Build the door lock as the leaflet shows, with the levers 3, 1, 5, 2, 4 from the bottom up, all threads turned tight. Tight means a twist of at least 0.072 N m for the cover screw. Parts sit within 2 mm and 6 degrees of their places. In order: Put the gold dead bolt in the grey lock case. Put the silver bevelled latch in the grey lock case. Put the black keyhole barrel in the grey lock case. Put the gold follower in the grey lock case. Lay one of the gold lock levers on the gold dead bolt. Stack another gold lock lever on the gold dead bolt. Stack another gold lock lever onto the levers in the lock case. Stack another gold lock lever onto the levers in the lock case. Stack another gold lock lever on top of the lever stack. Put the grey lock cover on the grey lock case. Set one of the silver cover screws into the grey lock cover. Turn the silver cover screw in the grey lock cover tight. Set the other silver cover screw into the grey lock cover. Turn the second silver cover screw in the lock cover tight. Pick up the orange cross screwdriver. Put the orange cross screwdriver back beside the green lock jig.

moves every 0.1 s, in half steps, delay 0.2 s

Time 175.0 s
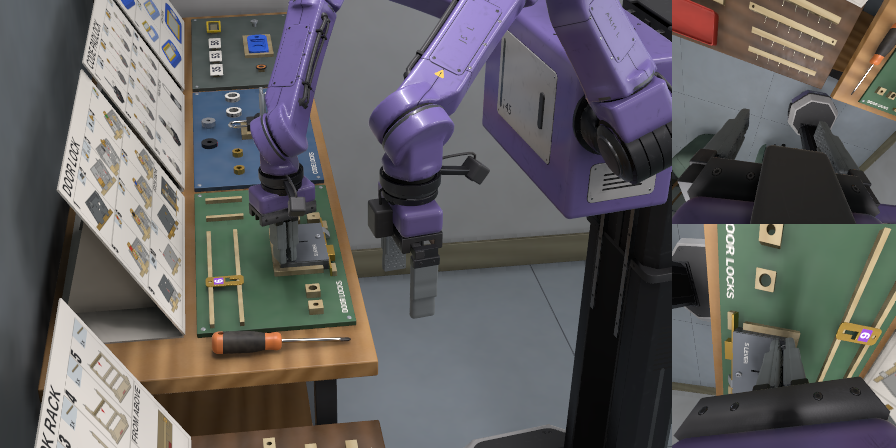C531 R478743630500600500412500452008e503640694 L521691529500600500472500596094e567606593

R500500500501400502506e486526524
R500502500501360502500
R500502500500352500500e479546537
R500500500500350500500e480548536
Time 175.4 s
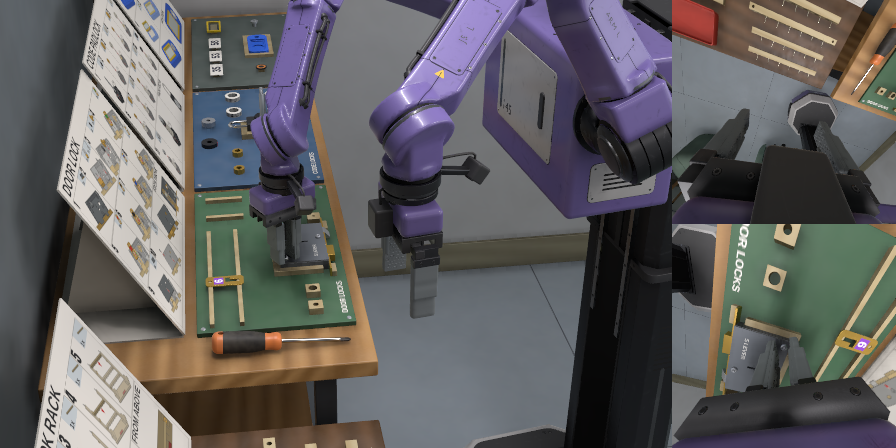C531 R478743630500600500426500433013e502642695 L521691529500600500472500596094e567606593

R500500500500350500500
R500500500500350500500e485546530
R500500500500350500500
R500500500500350500500e489546522
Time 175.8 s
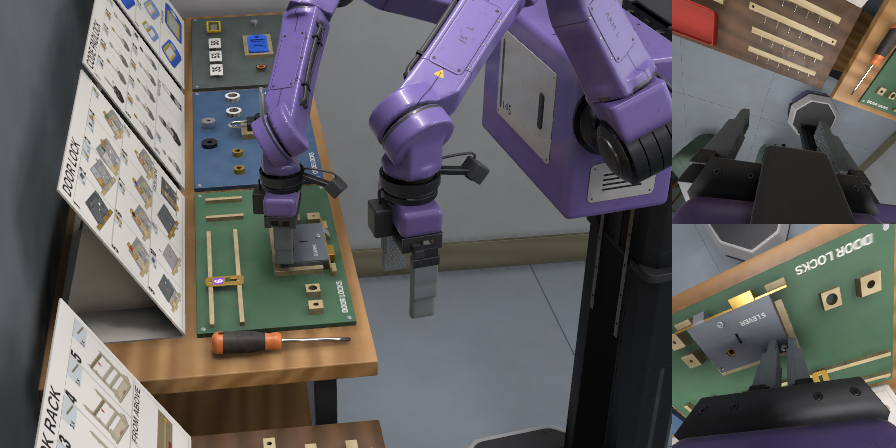C531 R478743630500600500505500400014e499650702 L521691529500600500472500596094e568606593

R500500500500350500500
R500500500500350500500e493542521
R500500500500350500500e494542515
R500502500500350500500
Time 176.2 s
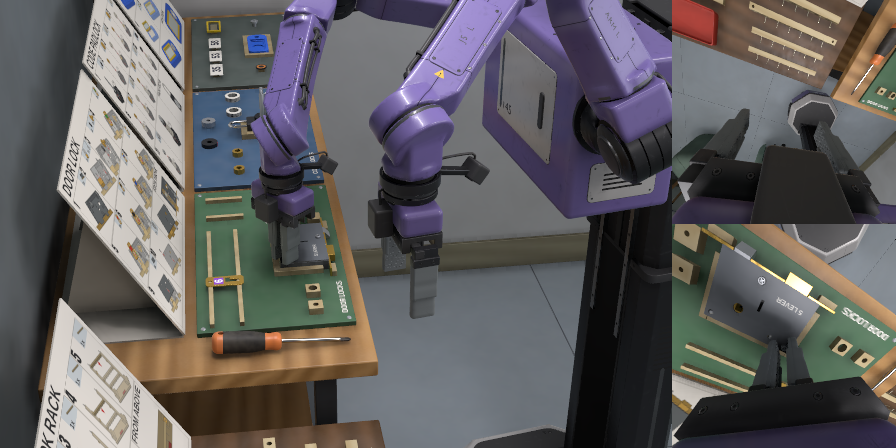C531 R478743630500600500581500441014e497657706 L521691529500600500472500596094e567606593

R500502500500352500500e497542515
R500500500500352500500
R502500499500350500500e499538511
R500500500498350501500
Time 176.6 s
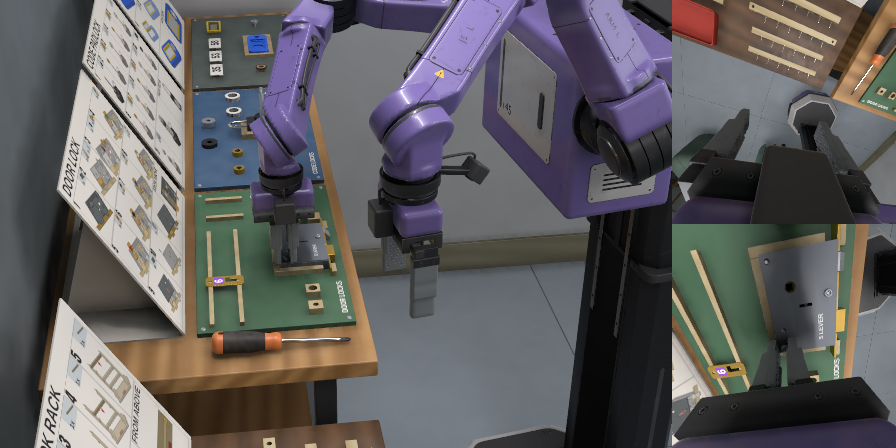C531 R478743630500600500597500526014e496664708 L521691529500600500472500596094e567606593

R500500500498350501500e500538510 Le498502501
R500500500498350501500
R503500500500350500500e502536509
R500500500500350500500
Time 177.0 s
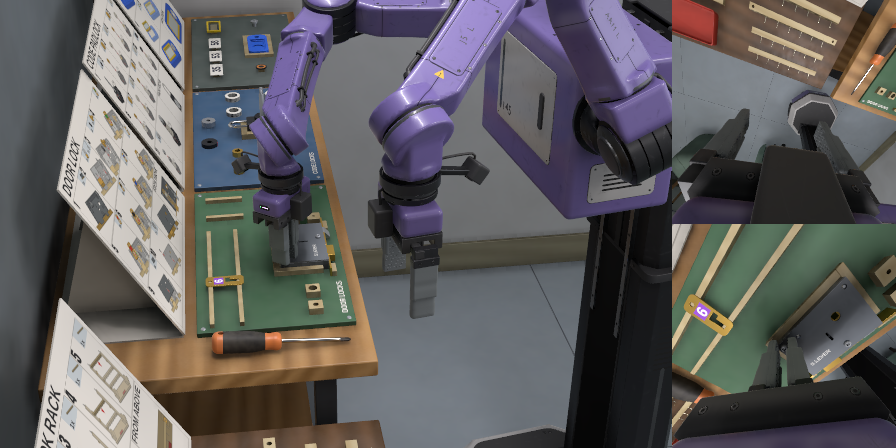C531 R478743630500600499541500591014e496670710 L521691529500600500472500596094e568606593

R500500500500350500500e502534503
R500500500500350500500
R500500500500350500500e504534502
R500500500498350501500
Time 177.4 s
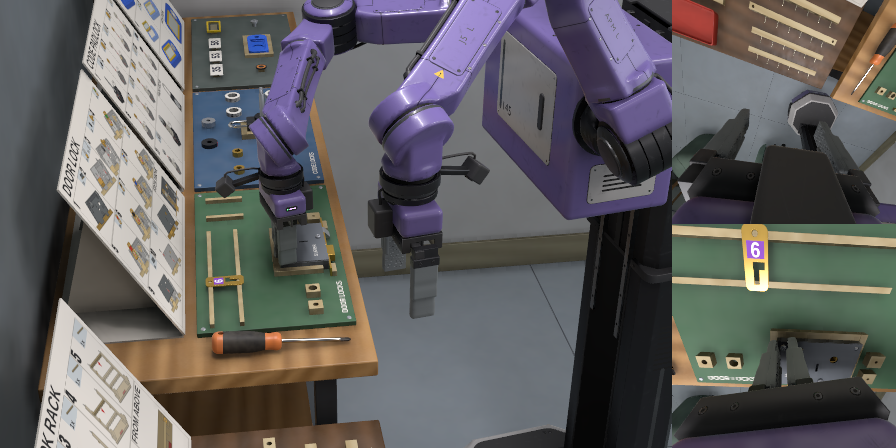C531 R478743630501600500455500589014e496675711 L521691529500600500472500596094e567606593

R500500500498358501500e505536503
R501500502500400500500
R500500500500448500500
R500500500
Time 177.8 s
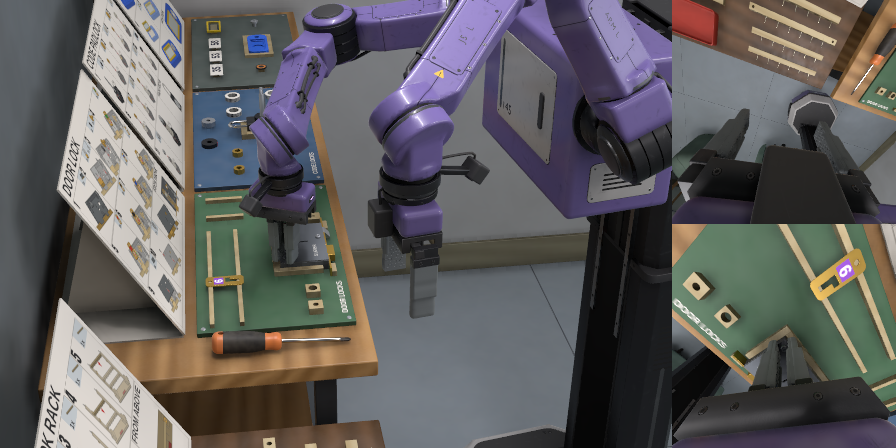C531 R478743630500600500402500522014e497680711 L521691529500600500472500596094e567606593

hold
hold
R500500500500550500486
R500500500501598502500e497480500
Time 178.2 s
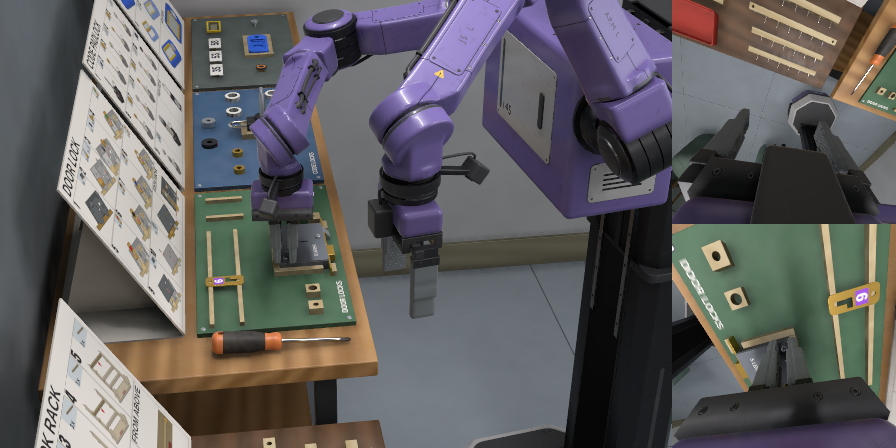C531 R478743630500600500400500499014e497682711 L521691529500600500472500596094e567606593

R500500500501640502500
R500500500500648500500e496470498
R500500500500650500500e497472500
R500500500500650500500
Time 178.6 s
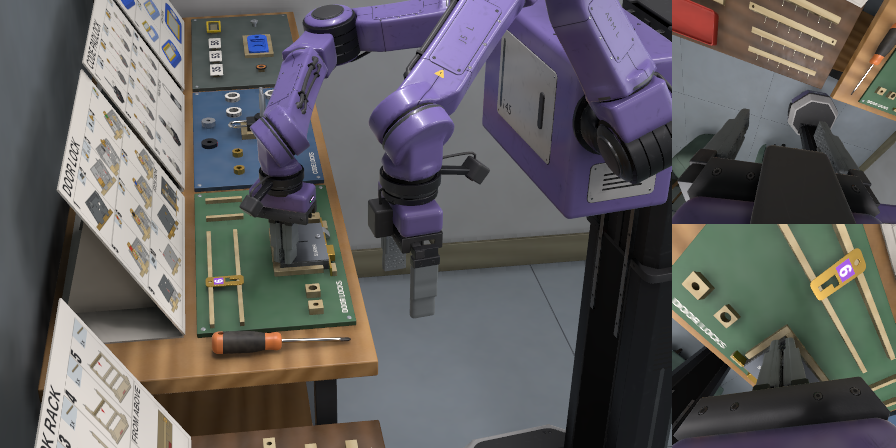C531 R478743630500600500409500542008e497679711 L521691529500600500472500596094e567606593

R500500500500650500500e498468497
R500500500500650500500
R500500500500650500500e498468494
R500500500502650499500
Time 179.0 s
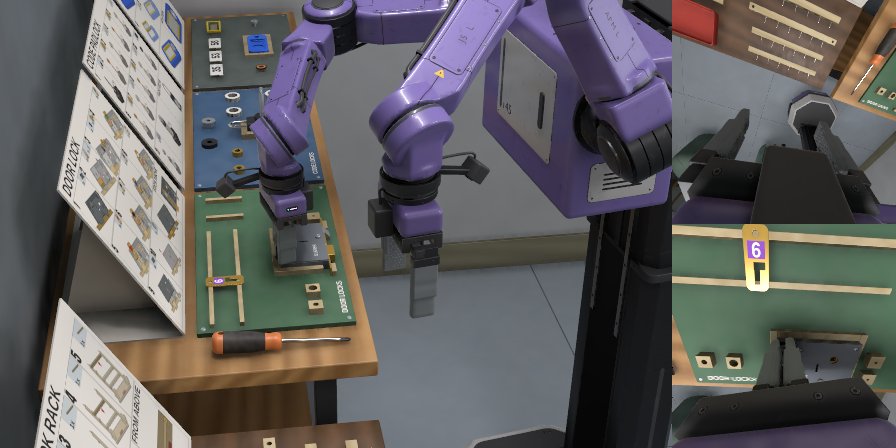C531 R478743630500600500475500597008e496674711 L521691529500600500472500596094e567606593

R500500500502650499500e500472490
R500500500502650499500
R500500500500650500500e501470492
R500500500500650500500
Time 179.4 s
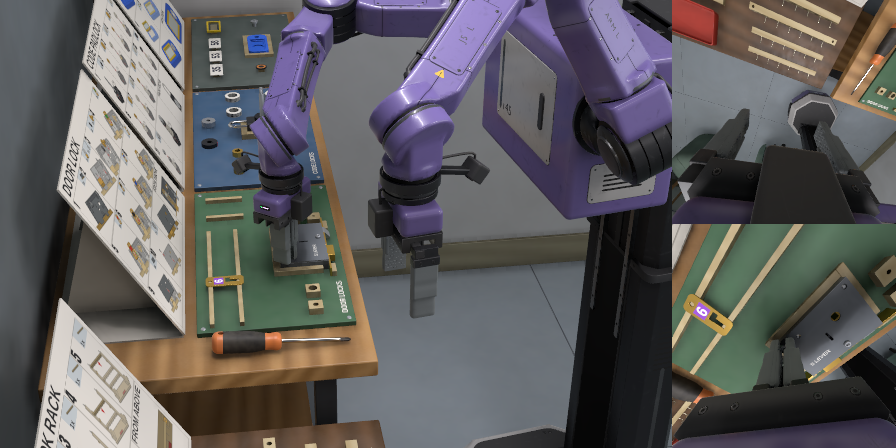C531 R478743630501600500560500580008e496668709 L521691529500600500472500596094e567606593

R500500500500650500500e503468490
R500500500500650500500
R500500500500650500500e504466486
R500500500500650500500
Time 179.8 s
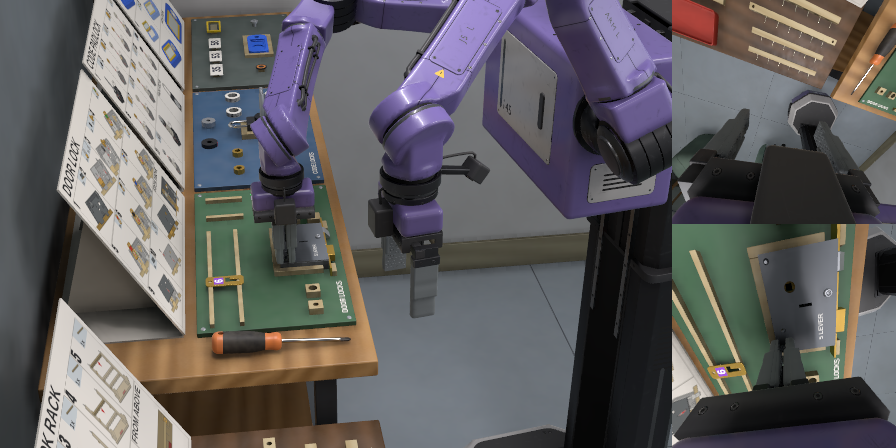C531 R478743630500600499600500504008e496662708 L521691529500600500472500596094e567606593

R500500500500650500500e508460481
R500500500500650500500
R500500500500650500500e511458476
R500500500500650500500
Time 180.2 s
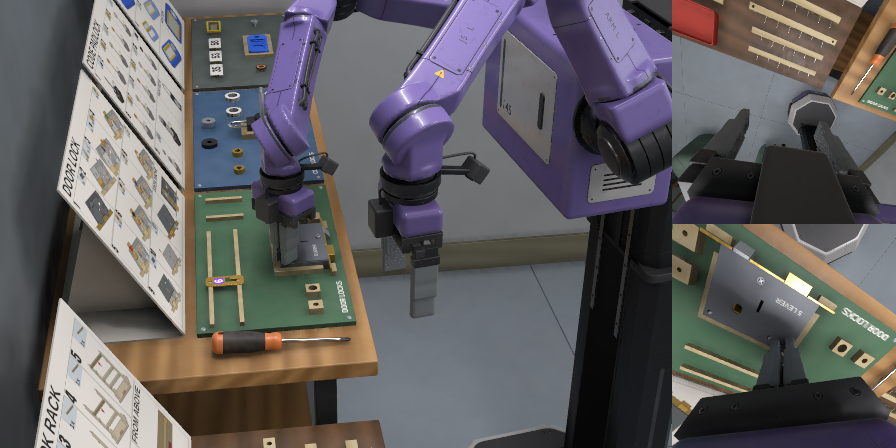C531 R478743630500600499566500425008e497655705 L521691529500600500472500596094e567606593

R500500500500650500500e513460472
R500500500500650500500
R500500500500650500500e518460468
R500500500500642500500
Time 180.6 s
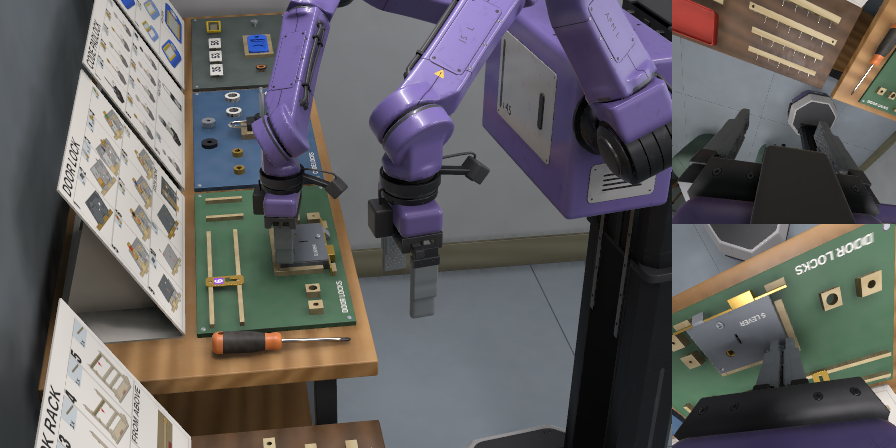C531 R478743630500600500482500402008e500648700 L521691529500600500472500596094e567606593

R500500500500600500500
R500500500500552500500
hold
hold
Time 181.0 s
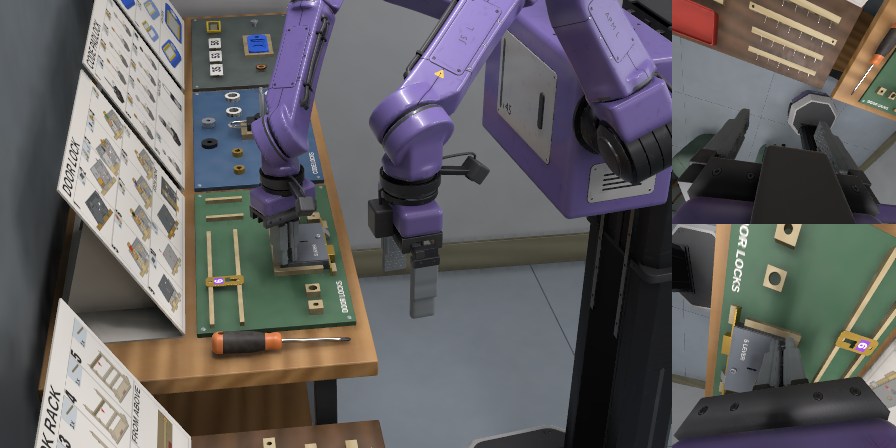C531 R478744630500600500416500446008e503641694 L521691529500600500472500596094e567606593

hold
R500500500500450500510e490518516
R500500500500400500506
R500500500500362500500e477544536
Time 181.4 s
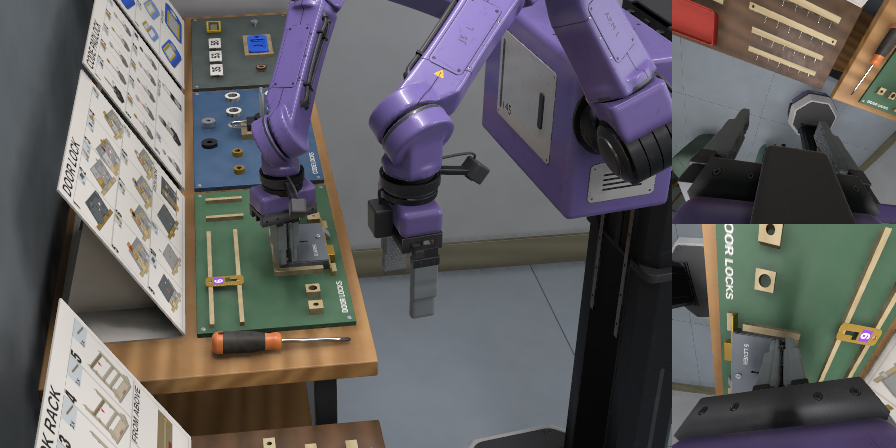C531 R478744630500600500412500452008e503640694 L521691529500600500472500596094e567606593

R498500501500352500500
R498500501500350500500e481548533
R500500500500350500500
R500500500500350500500e485548530
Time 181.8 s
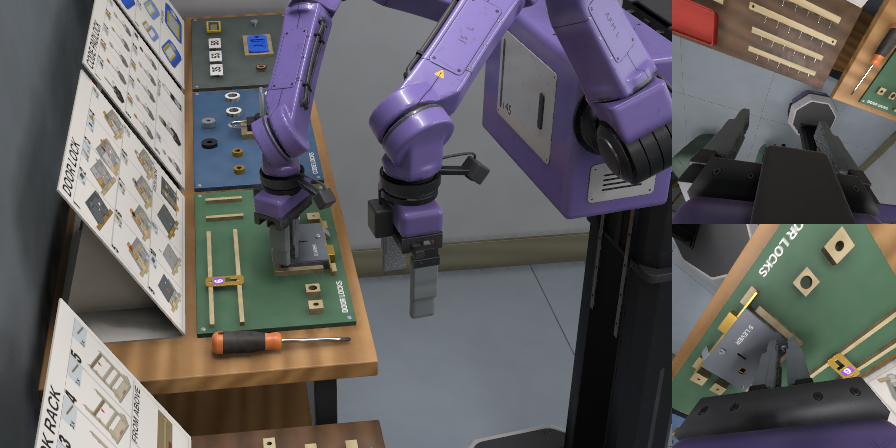C531 R478743630500600500461500408014e500646699 L521691529500600500472500596094e567606593

R500500500500350500500
R500502500500350500500e489550524
R500502500500350500500
R500502500500350500500e493544521
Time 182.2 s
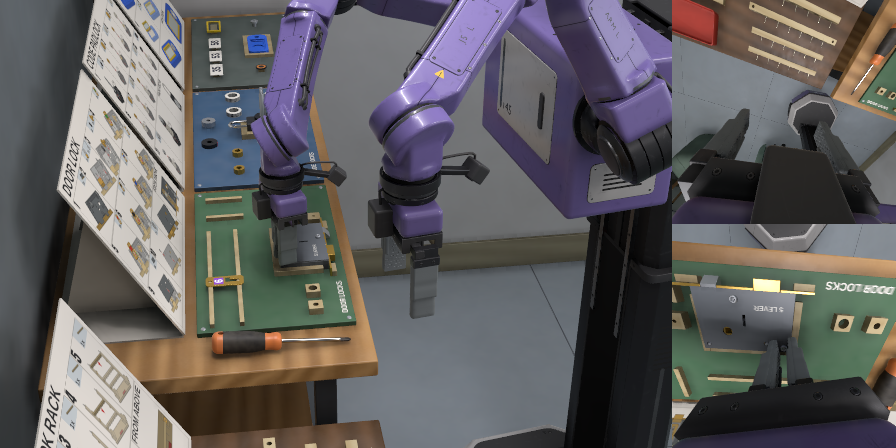C531 R478743630500600500547500412014e498654704 L521691529500600500472500596094e567606593

R500500500498350501500
R500500500498350501500e496538514
R500500500500350500500e497540512
R500500500501350502500
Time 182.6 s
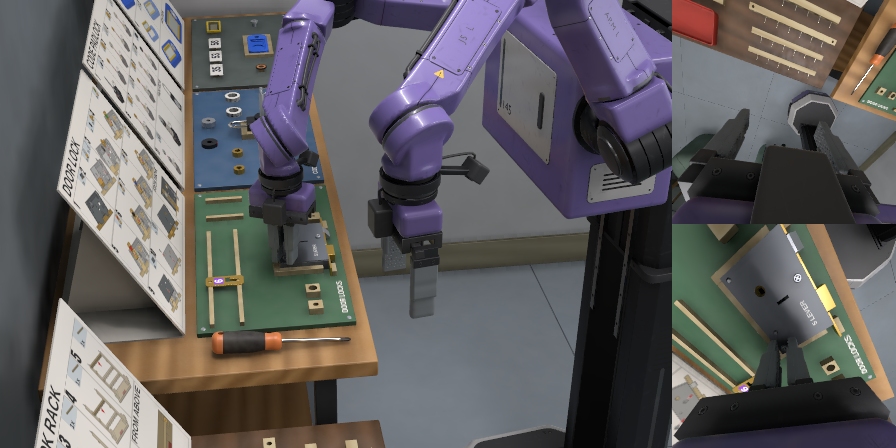C531 R478744630500600499598499482014e496661707 L521691529500600500472500596094e567606593

R500500500501350502500e499538511
R501500502498350501500
R501500502500350500500e500534510
R500500500500352500500
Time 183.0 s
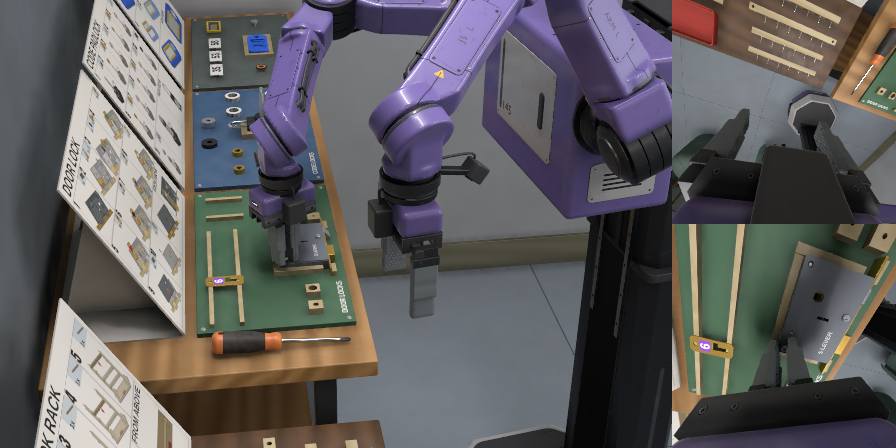C531 R478744630500600500576500565014e496667709 L521691529500600500472500596094e567606593

R502500499500350500500e502538506
R500500500500350500500
R500502500500350500500e502534503
R500500500500350500500e504532505
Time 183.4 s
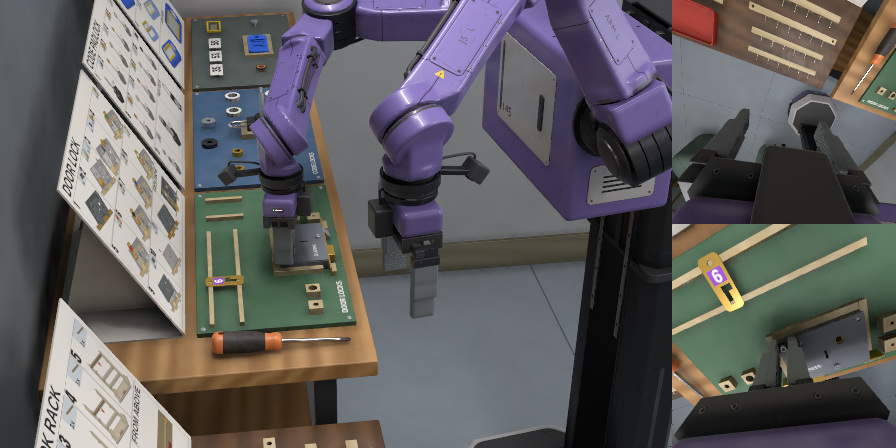C531 R478743630501600500498500600014e496673710 L521691529500600500472500596094e568607593

R500500500500350500500
R500502500500350500500e505534503
R500500500500358500500
R500500500500400500500
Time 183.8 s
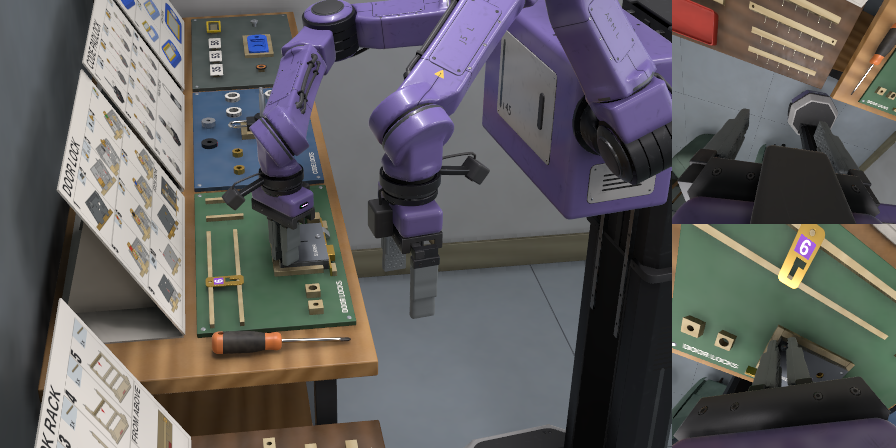C531 R478743630500600500421500561014e497678711 L521691529500600500472500596094e567606593

R500500500500448500500
hold
hold
hold
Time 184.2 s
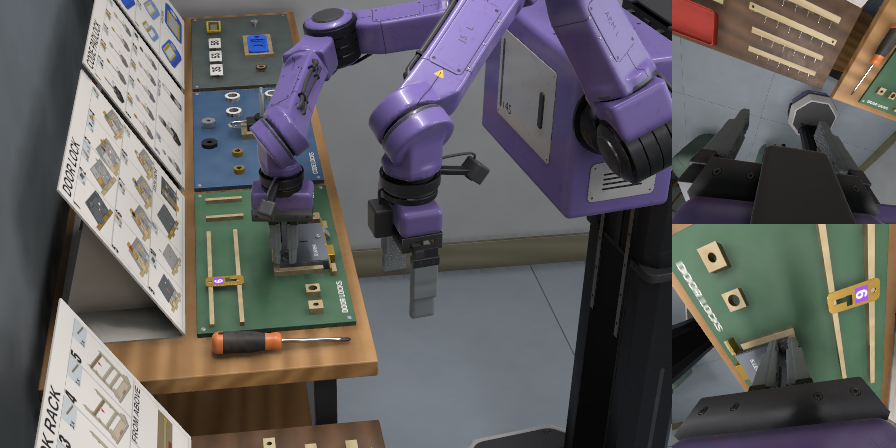C531 R478744630500600501400500500014e497682711 L521691529500600500472500596094e567606593

R500500500498550501486e500498503
R500500500497598500500
R500500500498638501500e497478502
R500500500500648500500
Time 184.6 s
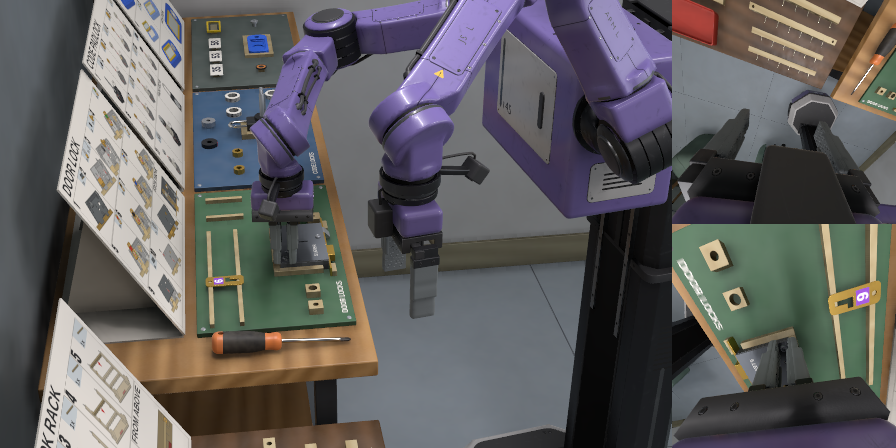C531 R478744630500600500400500504012e497682711 L521691529500600500472500596094e567606593

R501500502500650500500e496468498
R501500502500652500500e497470500
R501500502500650500500
R500500500500650500500e498470494
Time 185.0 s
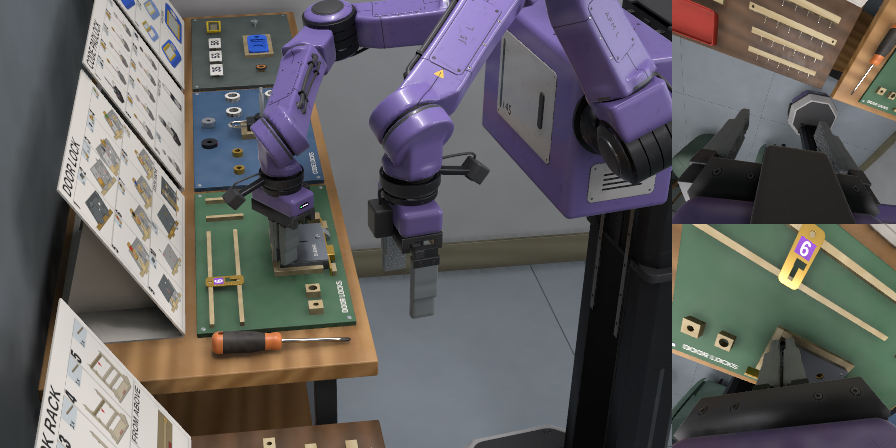C531 R478744630500600500436500577008e496677711 L521691529500600500472500596094e567606593

R500500500500650500500
R500500500500650500500e499470493
R500500500500650500500
R500500500500650500500e501468494
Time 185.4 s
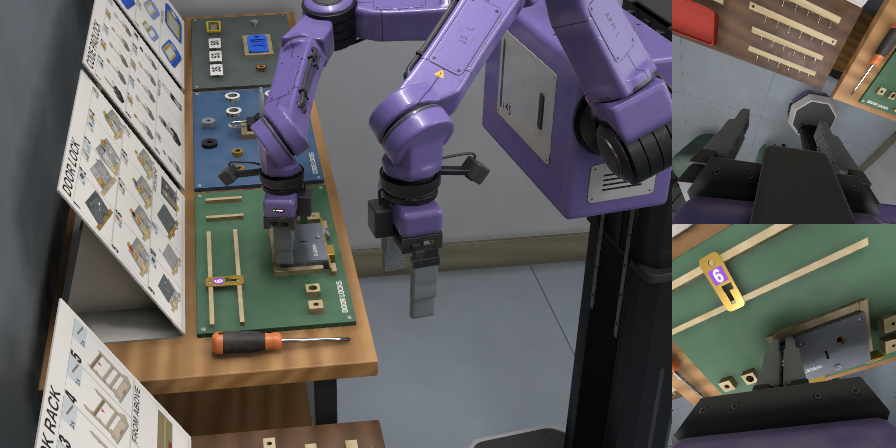C531 R478744630500600500519500598008e496672710 L521691529500600500472500596094e567606593

R500500500500650500500
R500500500500650500500e502466486
R500500500500650500500
R500500500500650500500e503466485
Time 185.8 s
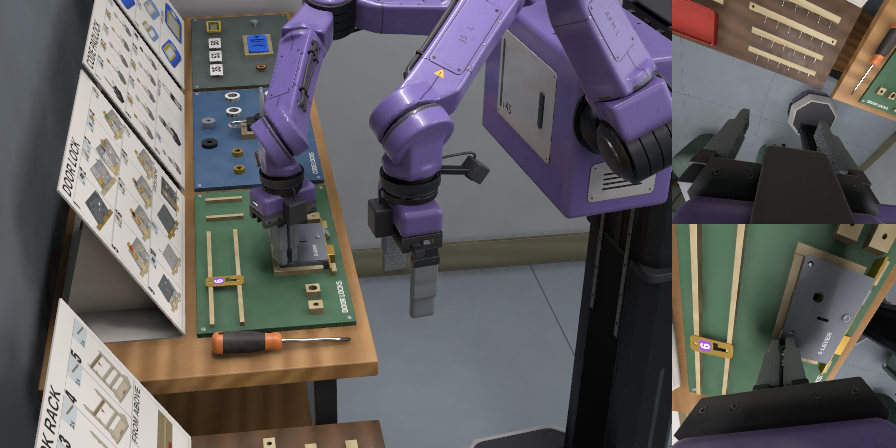C531 R478744630500600500589500546008e496666709 L521691529500600500472500596094e567606593

R500500500500650500500
R500498500500650500500e505466483
R500498500500650500500
R500498500500652500500e508464481
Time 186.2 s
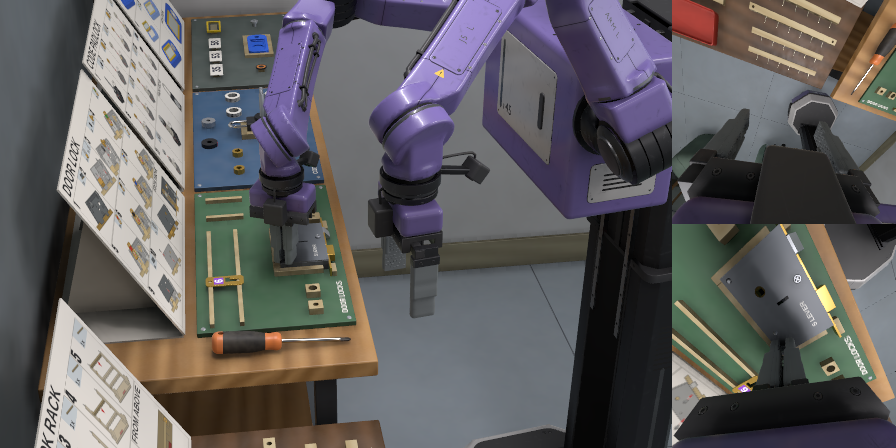C531 R478744630500600500592500461008e497659706 L521690529500600500472500596094e567606593

R500498500500652500500
R500498500500650500500e511460476
R500498500500650500500
R500498500500650500500e516458472
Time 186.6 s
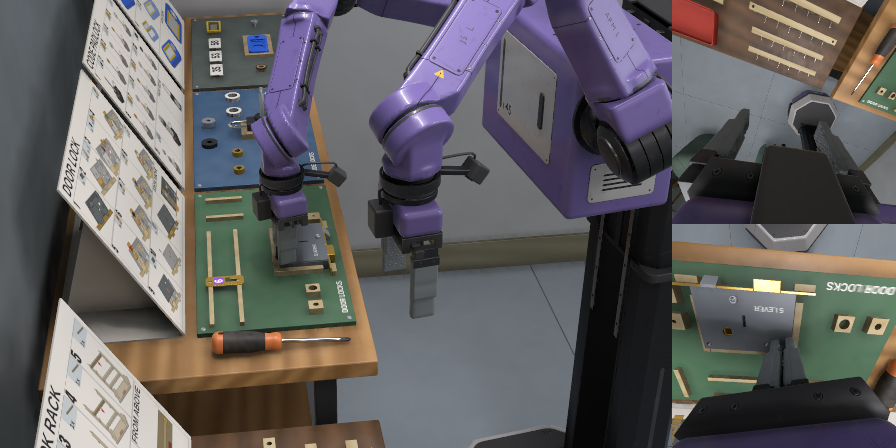C531 R478744630500600500527500404008e498653703 L521691529500600500472500596094e567606593

R500498500500650500500
R500498500500642500500e519460467
R500498500500602500500
R500498500500554500500
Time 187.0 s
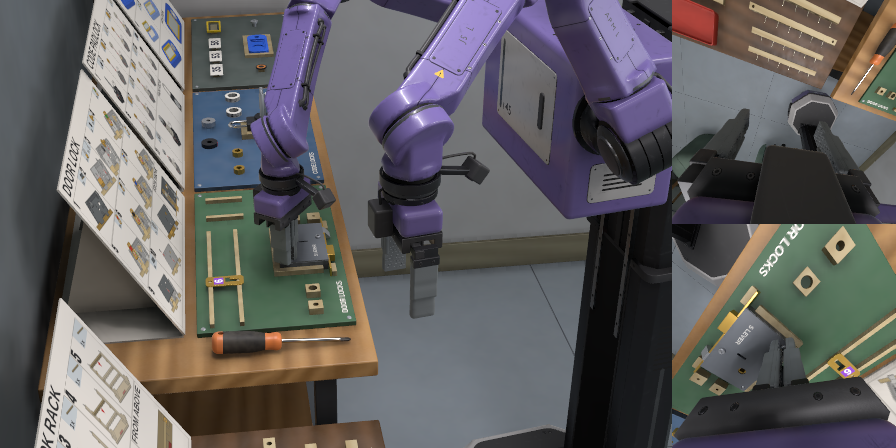C531 R478744630500600500442500418008e501645698 L521691529500600500472500596094e567606593

hold
hold
hold
hold
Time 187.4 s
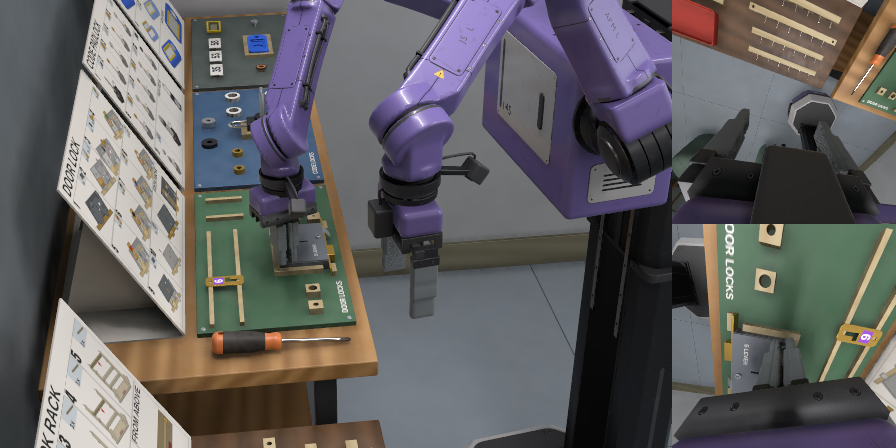C531 R478744630500600500412500452008e503641695 L521691529500600500472500596094e567606593

hold
hold
hold
R501496502500500500510
R501496502500500500508
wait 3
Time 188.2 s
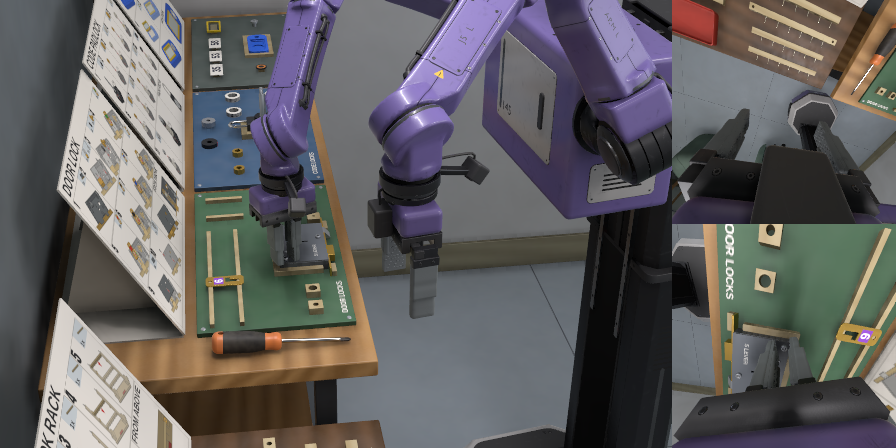C531 R478743630500600500412500452018e503641695 L521691529500600500472500596094e567606593

hold
hold
hold
hold
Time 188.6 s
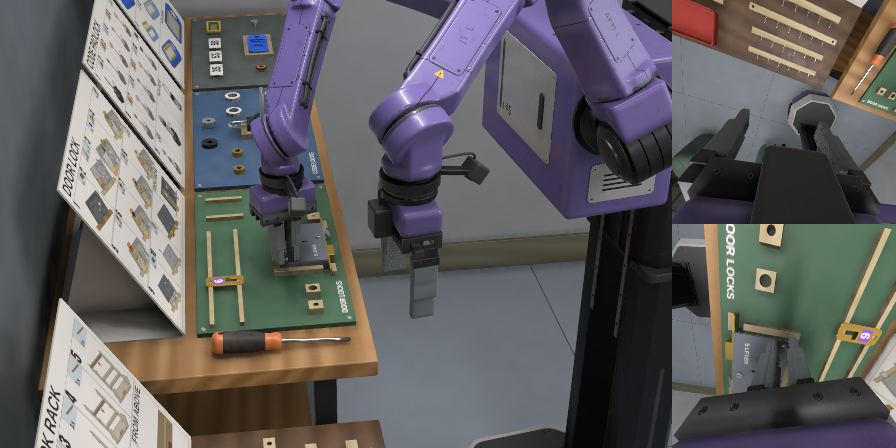C531 R478743630500600500412500452016e503641695 L521691529500600500472500596094e567606593

hold
hold
R500502500
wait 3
R501478502496500498500 L487512513500500500476
R502458509491502495500 L471526528500502500500e493502498
R504448537470508485500e497490612 L446546551e488506494
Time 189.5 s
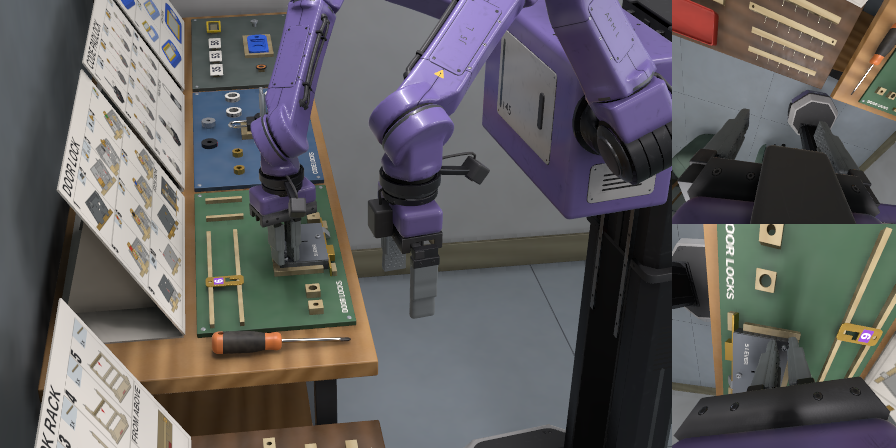C531 R478743630500600500412500452016e503641695 L521691529500600500472500596094e567606593

R510458571449516474500e498518683 L428560567500504500500e483508485
R513474597429520465500e511560739 L414572579500506500500e475514479
R512486605420522464500e538596746 L408574586498508501500e469518474
R510494602424520469500e561612718 L408576586498508501500e461526477
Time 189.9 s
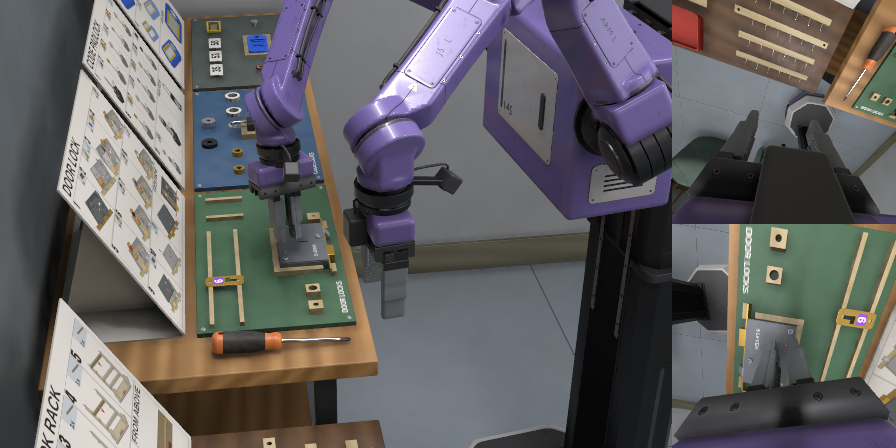C531 R479736636509598480410500457016e502639710 L513699537500600500474500597070e565607592

R509496592434518475500e574606674 L408578583500508503500e454534478
R509498572453514483500e569578619 L408578581501508502500e443544486
R507498553470508488500e551552574 L408578581501508502500e440550486
R504500530 L407578582501508502500e437558489
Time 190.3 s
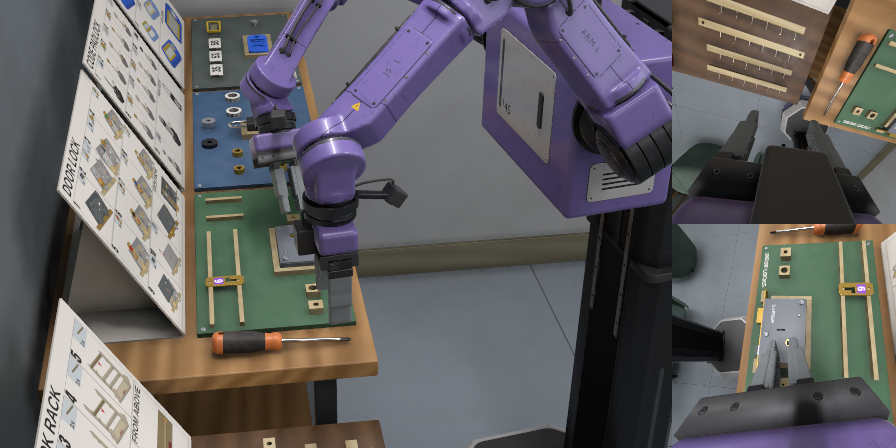C531 R481734654519578440405499468016e511656748 L497712552501600499478501598070e559611589

L408580583501506502500e440566489
R500502503499500498500 L410578582501506502500e440574492
R500500500 L415576576500506503500e441580496
L426568567500506503500e449576497
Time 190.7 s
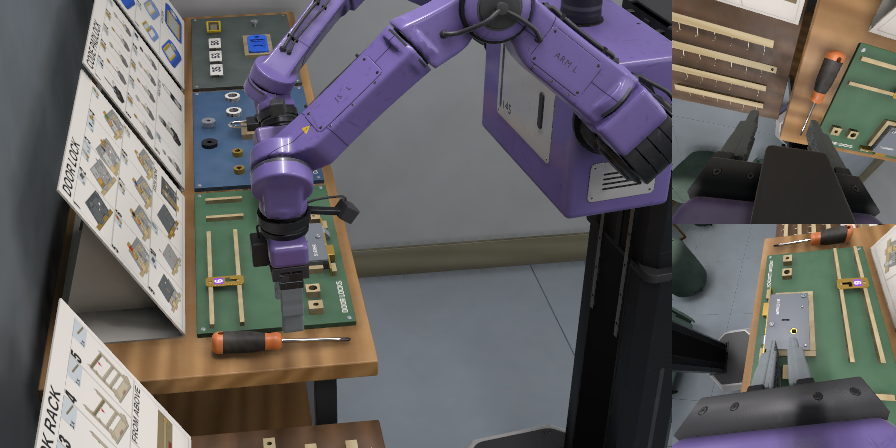C531 R482734659521571433405500470016e517662757 L481725566501600500483500598070e548621586

L441560555e459568494
L463548534e472550494
L481538515
L494524502
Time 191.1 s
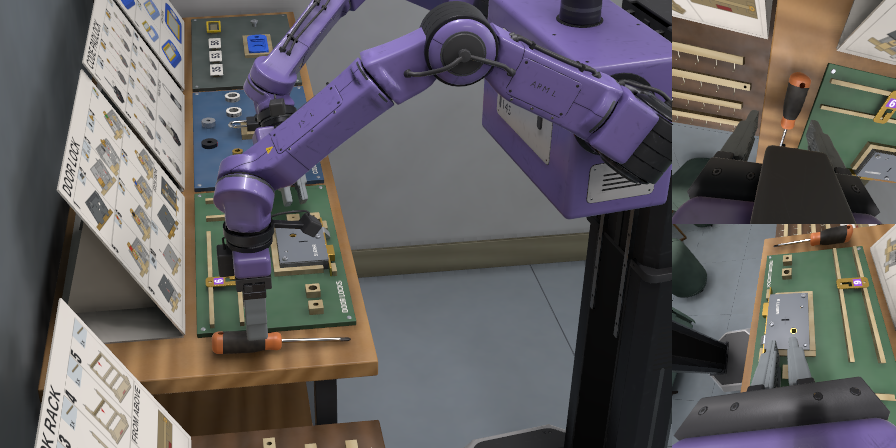C531 R481734659521571432404500470016e518663757 L469737578501600500486500599070e539634586

hold
hold
hold
hold
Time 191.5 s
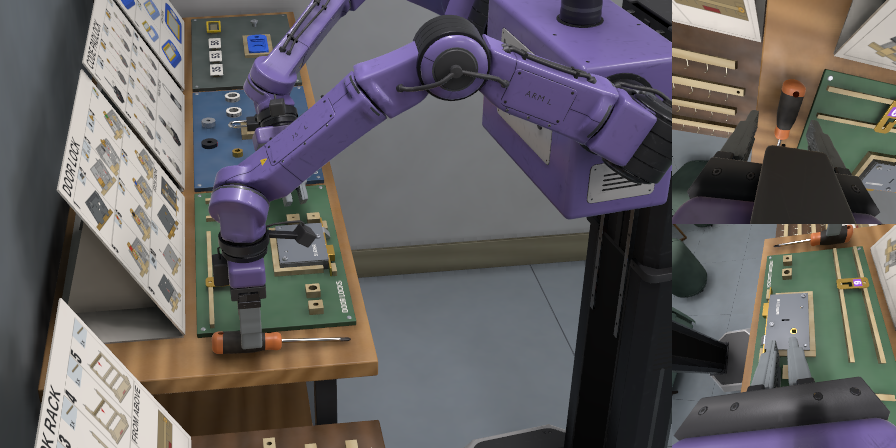C531 R482734659521571432405500470016e518663757 L468741578500600500486500599070e537639585

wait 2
L498502501500502500473
L498506504500506500500
L497512505
L497518505500506500500
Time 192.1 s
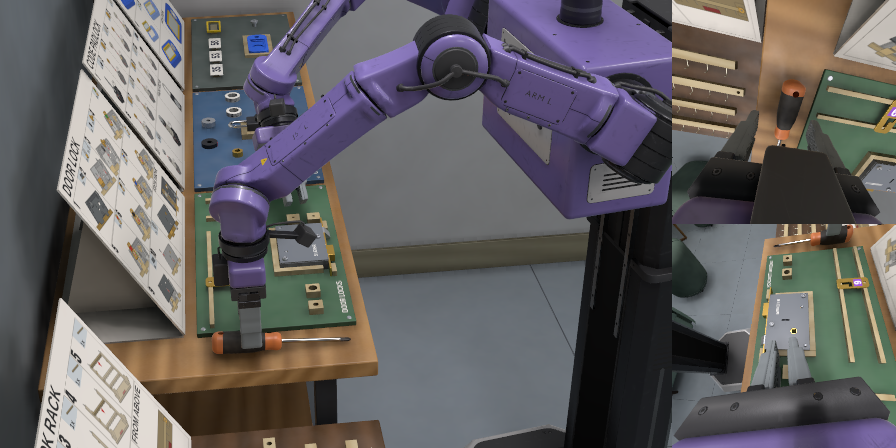C531 R482734659521571432405500470016e518663757 L468741578500600500486500599055e537639585

L497528502
L498534501
L500534500
L500530500
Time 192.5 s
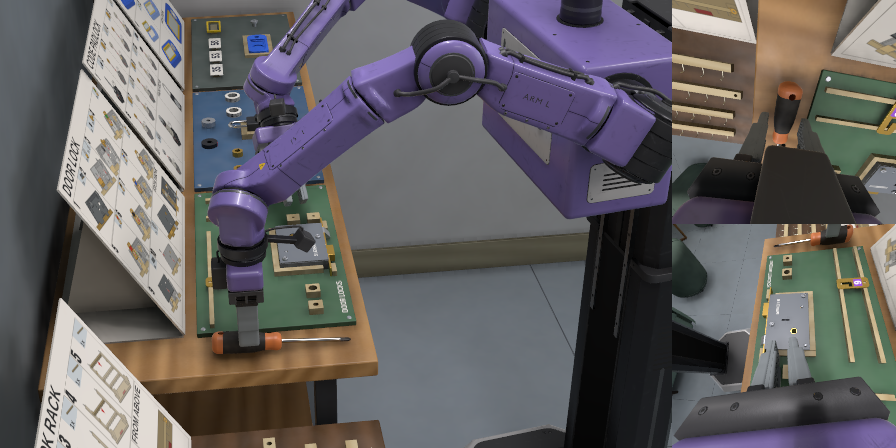C531 R482734659521571432405500470016e518663757 L467744579500600500489500599043e536641585

L500518500
L500512500
hold
hold
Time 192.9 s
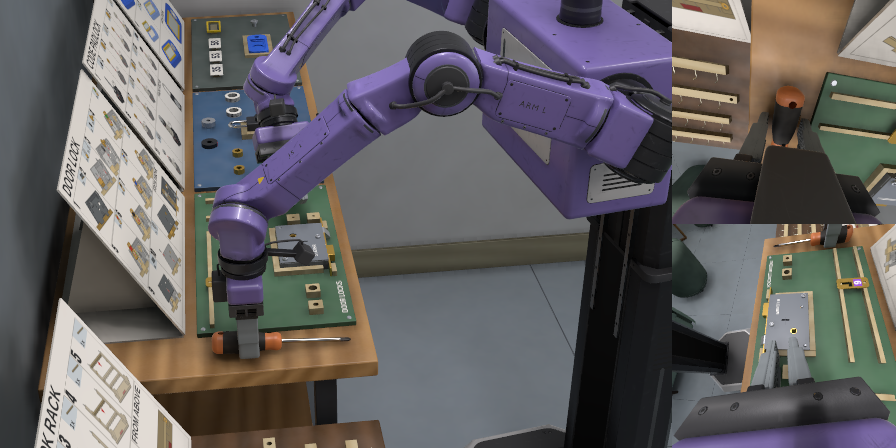C531 R482734659521571432405500470016e518663757 L467749579500600500489500599043e534645585

hold
L500500500500500500460
L500500500500500500460
L502500499500500500490
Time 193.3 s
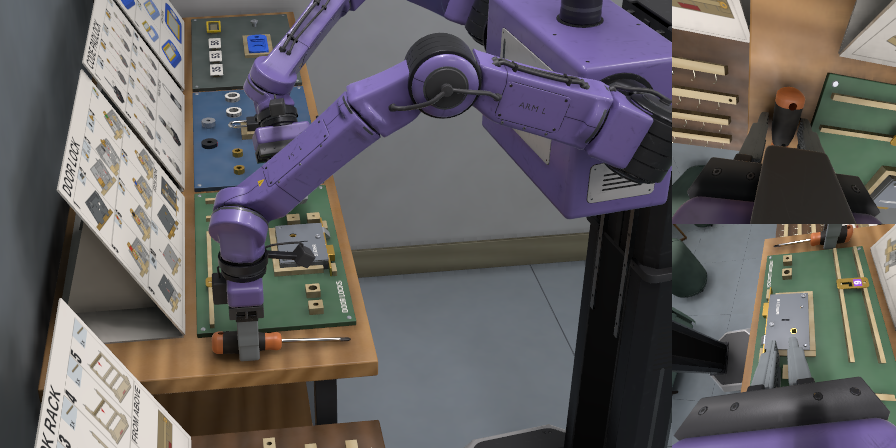C531 R482734659521571432405500470016e518663757 L467750579500600500489500599043e534645585

L502498499500500500490
L502500499500500500490
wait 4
L500474503
L500444513500506503500
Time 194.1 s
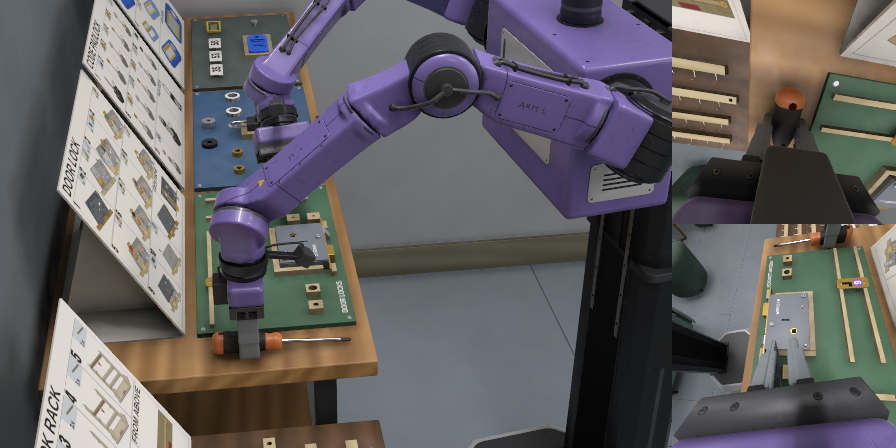C531 R482734659521571432405500470016e518663757 L467750579500600500489500599033e534645585

L494400563500528516500e537418514
L494376625501556530500e556392529
L501378671505572542500e569388535
L512400685510574548500e569404529
